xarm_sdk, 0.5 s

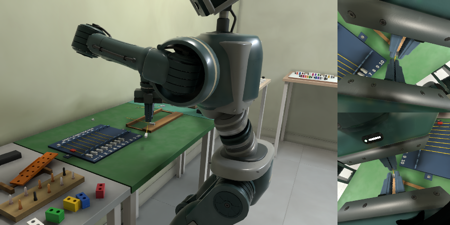R 341 -73 72, -37 62 -69, 86 50 -1, 9. L 324 -43 70, -1 0 -100, -87 -49 0, 1. Base. Camera -275 868 446, 46 -83 -30, -87 -49 4
right.set_servo_cartesian([340.9, -73.1, 71.9, -179.5, -46.1, 119.8])
right.set_gripper_position(66)
left.set_servo_cartesian([324.0, -43.4, 69.6, 179.7, 0.2, -60.3])
left.set_gripper_position(8)
base.move(0.0, 0.0, 0.0)

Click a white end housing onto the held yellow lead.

right.set_servo_cartesian([335.4, -67.3, 72.8, -179.4, -47.1, 119.7])
right.set_gripper_position(0)
left.set_servo_cartesian([328.8, -51.1, 71.4, 179.9, -1.1, -60.3])
left.set_gripper_position(0)
base.move(0.1, 0.0, 0.0)
